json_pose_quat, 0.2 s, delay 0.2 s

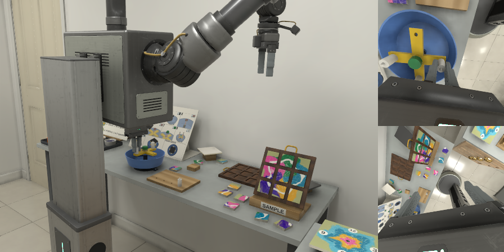R 403 -330 1338, 0 0 -100, -72 -70 0, 110. L 369 337 911, -1 0 -100, -100 1 1, 18. Base. Camera -545 -889 1415, 70 67 -24, 69 -72 2
{"right": {"position": [0.403, -0.330, 1.338], "rotation": [0.000, -0.922, 0.388, 0.002], "gripper": 0.110}, "left": {"position": [0.369, 0.337, 0.911], "rotation": [0.004, 0.703, -0.711, -0.003], "gripper": 0.018}, "base": [0.000, 0.000, 0.000]}

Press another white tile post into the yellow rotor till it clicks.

{"right": {"position": [0.402, -0.330, 1.338]}, "left": {"position": [0.369, 0.337, 0.912], "rotation": [0.000, 0.703, -0.711, 0.001], "gripper": 0.032}}
